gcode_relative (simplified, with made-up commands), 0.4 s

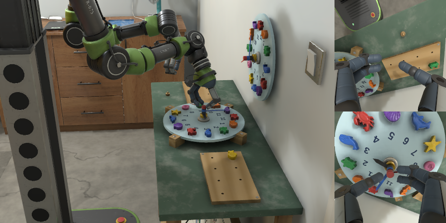R 494 -1 88, 0 0 -100, -60 80 0, 26, tips 0 -22 129, 12 21 131, -12 21 131. L 408 250 131, 0 0 -100, 43 90 0, 33, tips 0 25 129, 12 -25 131, -12 -25 130. Base. Camera 277 -1315 728, 6 89 -44, 100 -7 -1

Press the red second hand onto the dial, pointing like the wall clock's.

T1 G91 G1 X0.1 Y0.2 Z-2.3 A-0.2 B0.0 C-21.7 S25.9
T2 G91 G1 X0.1 Y0.3 Z-0.1 A0.0 B0.0 C0.0 S33.4
